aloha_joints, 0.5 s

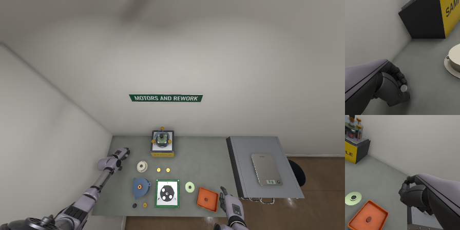R joints -44 -8 134 -2 -53 -7, 231 -251 246, 0 -1 -100, 100 0 0, 0, tips 32 78 94, 26 110 121, 5 41 64, -11 37 59, -27 36 54. L joints -15 21 69 43 -20 -26, 303 432 17, 0 0 -100, -100 4 0, 20, tips 15 -30 125, 22 -65 125, 5 -65 126, -11 -40 66, -27 -37 60. Torso joints 702. Base. Camera 223 21 1019, 47 15 -87, 31 -95 0
[-0.266, 0.360, 1.210, 0.747, -0.351, -0.458, 0.21, 0.015, -0.030, 0.125, 0.022, -0.065, 0.125, 0.005, -0.065, 0.126, -0.011, -0.040, 0.066, -0.027, -0.037, 0.060, -0.765, -0.131, 2.334, -0.030, -0.925, -0.117, 0.00, 0.032, 0.078, 0.094, 0.026, 0.110, 0.121, 0.005, 0.041, 0.064, -0.011, 0.037, 0.059, -0.027, 0.036, 0.054, 0.702, 0.000, 0.000, 0.000]

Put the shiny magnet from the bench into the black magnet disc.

[-0.266, 0.360, 1.211, 0.747, -0.351, -0.457, 0.01, 0.016, -0.039, 0.123, 0.022, -0.059, 0.125, 0.005, -0.059, 0.124, -0.011, -0.040, 0.065, -0.027, -0.038, 0.059, -0.765, -0.131, 2.334, -0.030, -0.925, -0.117, 0.00, 0.032, 0.078, 0.094, 0.027, 0.110, 0.121, 0.005, 0.040, 0.064, -0.011, 0.038, 0.058, -0.027, 0.036, 0.054, 0.702, 0.000, 0.000, 0.000]
